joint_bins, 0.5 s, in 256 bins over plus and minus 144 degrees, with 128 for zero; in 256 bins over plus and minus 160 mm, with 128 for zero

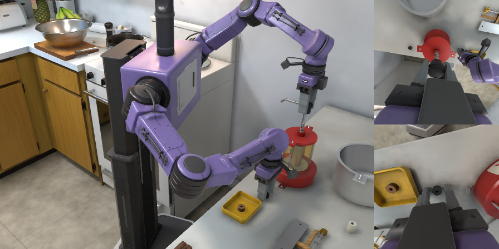R joints 70 43 95 107 41 104 52, 459 -134 841, 0 0 -100, 35 94 0, 40. L joints 133 5 52 72 -9 -97 56, 537 18 1106, 0 0 -100, -35 -94 0, 40. Torso joints 743. Base. Camera 528 -1101 1662, -29 81 -51, 94 34 0

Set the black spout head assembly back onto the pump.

128 128 128 128 128 128 128 108 125 129 128 131 123 133 128 83 129 128 128 128
